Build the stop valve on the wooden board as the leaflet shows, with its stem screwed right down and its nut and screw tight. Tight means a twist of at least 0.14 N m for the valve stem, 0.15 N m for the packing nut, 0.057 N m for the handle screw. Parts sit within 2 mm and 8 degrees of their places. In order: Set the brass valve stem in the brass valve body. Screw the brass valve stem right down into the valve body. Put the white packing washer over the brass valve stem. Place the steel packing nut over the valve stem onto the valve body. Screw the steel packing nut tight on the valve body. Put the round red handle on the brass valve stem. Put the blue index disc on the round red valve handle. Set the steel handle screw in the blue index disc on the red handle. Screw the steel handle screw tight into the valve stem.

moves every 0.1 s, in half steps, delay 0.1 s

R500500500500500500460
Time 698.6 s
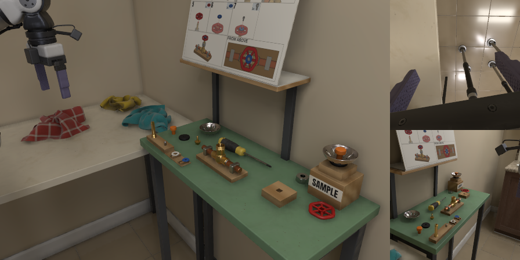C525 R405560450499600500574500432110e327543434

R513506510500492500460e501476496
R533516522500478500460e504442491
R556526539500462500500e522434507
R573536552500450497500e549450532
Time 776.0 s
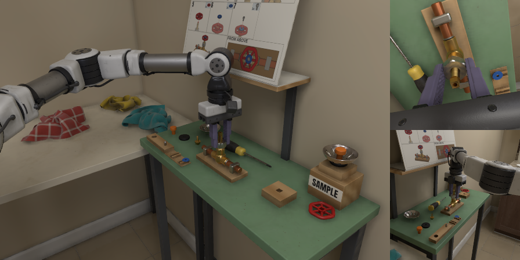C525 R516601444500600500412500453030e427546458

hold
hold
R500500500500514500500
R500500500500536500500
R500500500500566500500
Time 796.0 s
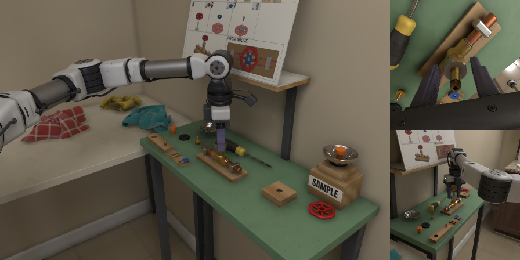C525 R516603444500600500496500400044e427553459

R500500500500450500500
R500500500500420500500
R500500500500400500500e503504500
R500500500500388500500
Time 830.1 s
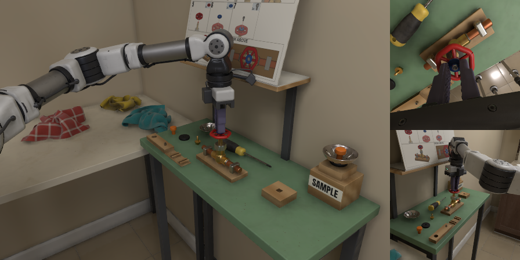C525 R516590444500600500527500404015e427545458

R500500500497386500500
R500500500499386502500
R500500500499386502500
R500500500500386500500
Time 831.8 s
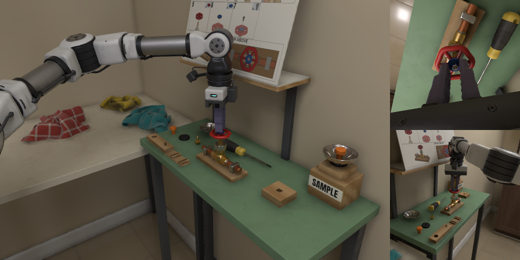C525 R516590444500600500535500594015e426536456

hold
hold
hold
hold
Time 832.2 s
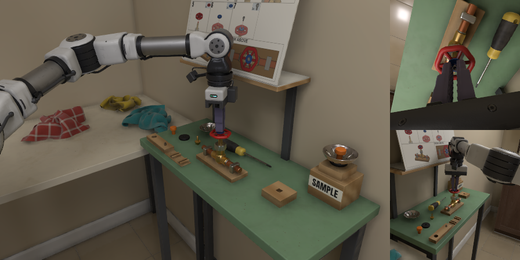C525 R516590444500600500535500594007e426536457

R500500500500514500500
R500500500500536500500
R500500500500566500500
R500500500500592500500
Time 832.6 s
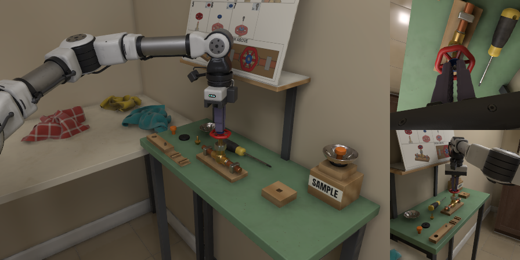C525 R516590444500600500545500590007e426537457

R500500500500608500500
R500500500500612500500
R500500500501614498500
R500500500501614498500
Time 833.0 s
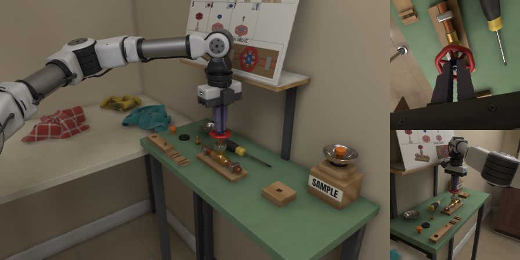C525 R516590444500600500592500540007e427539457

R500500500500614500500
R500500500500614500500
R500500500501614498500
R500500500501614498500
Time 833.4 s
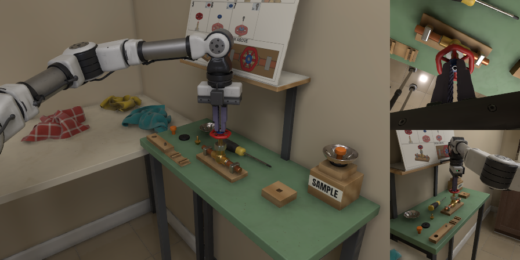C525 R516590444500600499593500462007e427542457

R500500500503614500500
R500500500502616501500
R500500500500604500500
R500500500500584500500
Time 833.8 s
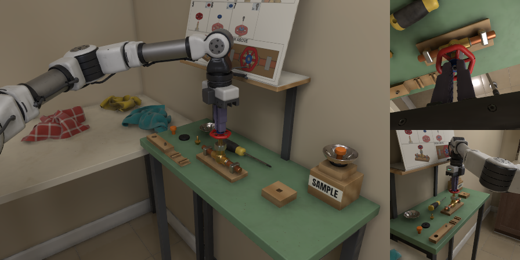C525 R516590444500600500537500407007e427544458

R500500500501556498500
hold
R500500500500508500500
hold
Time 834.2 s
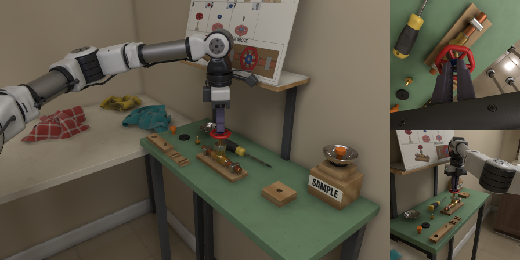C525 R516590444500600500496500400007e427545458

hold
R500500500500498500514
R500500500500498500508
R500500500500500500500
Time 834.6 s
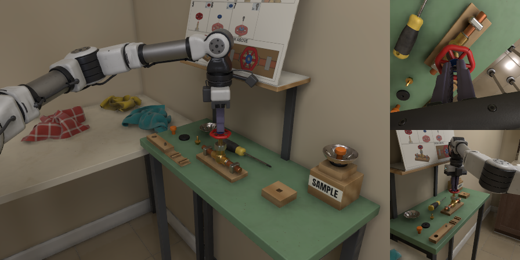C525 R516590444500600500495500400007e427545458

hold
R500500500500496500500
R500500500500476500500
R500500500500450500500
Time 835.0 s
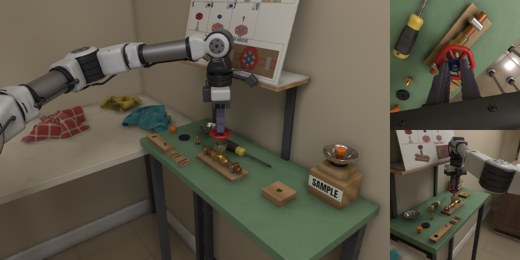C525 R516590444500600500496500400015e427545458

R500500500500420500500e500498500
R500500500500400500500
R500500500499388502500
R500500500499386502500
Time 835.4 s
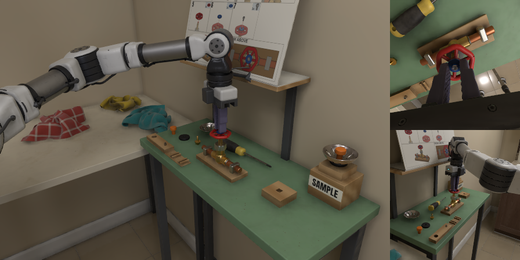C525 R516590444500600500544500410015e427544458

R500500500500386500500
R498500499500386500500
R500500500498386499500
R500500500498384499500
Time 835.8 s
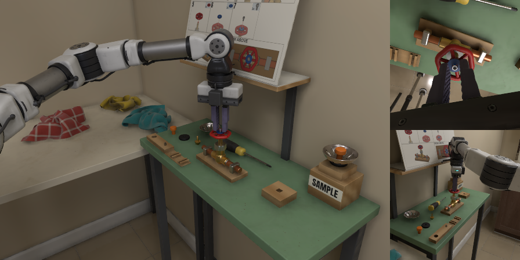C525 R516590444500600500595500469015e427542457

R499500502499384502500
R500500500499386502500e501494498
R500500500500386500500
R500500500500390500500
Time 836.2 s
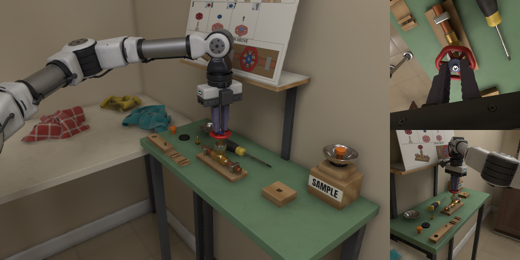C525 R516590444500600500588500547015e427539457

R500500500500406500500
R500500500500428500500
R500500500500460500500
R500498500500484500500
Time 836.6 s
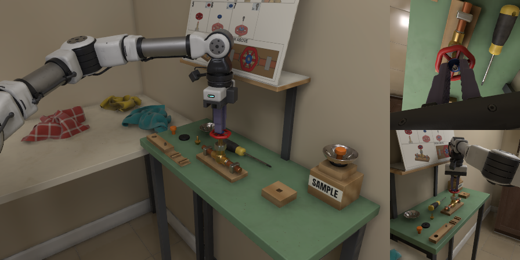C525 R516590444500600500541500591015e427538457

R500500500
hold
hold
R500500500498502499485
hold
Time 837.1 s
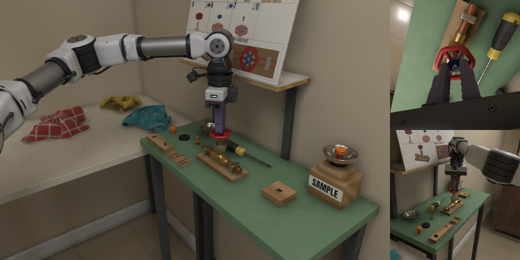C525 R516590444500600500534500594015e426537457

R500500500500500500500
hold
hold
hold
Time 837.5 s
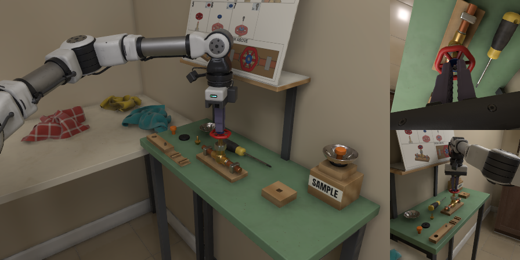C525 R516590444500600500535500594007e426537457

R500500500500514500500
R500500500500536500500
R500500500500564500500
R500500500500592500500
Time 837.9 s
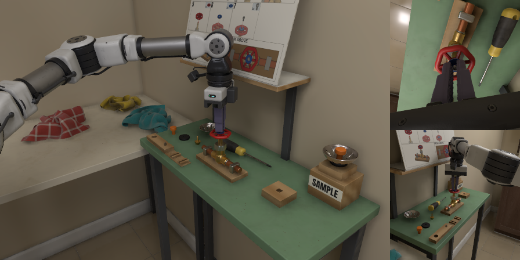C525 R516590444500600500545500589007e426538457

R500500500500608500500
R500500500501614498500
R500500500501614498500
R500500500500614500500
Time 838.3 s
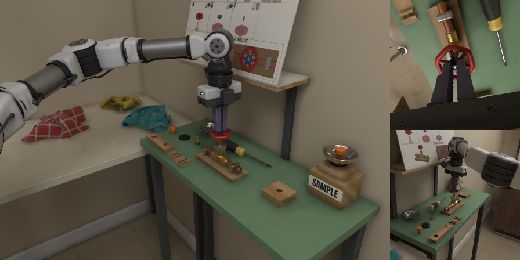C525 R516590444500600500592500540007e427540457

R500500500500614500500
R500500500501614498500
R500500500501614498500
R500500500500614500500
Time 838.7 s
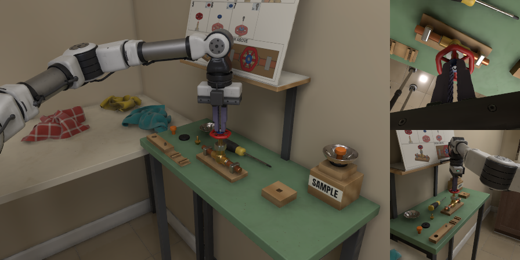C525 R516590444500600500593500462007e427543458

R500500500502614501500
R498500499501614498500
R498500499501604498500
R500500500500586500500
